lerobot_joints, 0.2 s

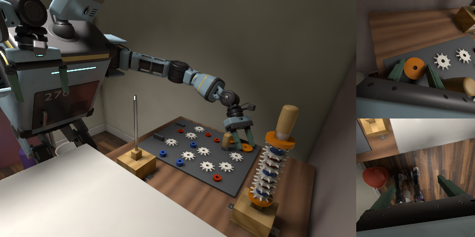R joints 147 45 -74 138 -54 98 -82, 291 -164 1007, 0 0 -100, 0 -100 0, 110. L joints 113 38 -93 49 -65 37 -35, 783 328 788, 61 -38 -70, -53 -85 0, 54. Torso joints 314. Base. Camera 903 -399 1208, -48 76 -43, 83 56 7
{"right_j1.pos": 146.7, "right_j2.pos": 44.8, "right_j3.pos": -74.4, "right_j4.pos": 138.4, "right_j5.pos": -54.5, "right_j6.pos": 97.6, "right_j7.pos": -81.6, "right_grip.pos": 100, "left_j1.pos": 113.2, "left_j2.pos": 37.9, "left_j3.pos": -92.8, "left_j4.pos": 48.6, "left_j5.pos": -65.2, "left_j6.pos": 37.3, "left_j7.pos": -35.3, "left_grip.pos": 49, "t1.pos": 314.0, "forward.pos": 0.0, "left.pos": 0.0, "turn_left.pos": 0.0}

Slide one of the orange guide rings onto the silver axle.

{"right_j1.pos": 146.7, "right_j2.pos": 44.8, "right_j3.pos": -74.4, "right_j4.pos": 138.4, "right_j5.pos": -54.5, "right_j6.pos": 97.6, "right_j7.pos": -81.6, "right_grip.pos": 100, "left_j1.pos": 113.6, "left_j2.pos": 38.1, "left_j3.pos": -92.9, "left_j4.pos": 49.0, "left_j5.pos": -65.4, "left_j6.pos": 37.4, "left_j7.pos": -34.8, "left_grip.pos": 40, "t1.pos": 314.0, "forward.pos": 0.0, "left.pos": 0.0, "turn_left.pos": 0.0}
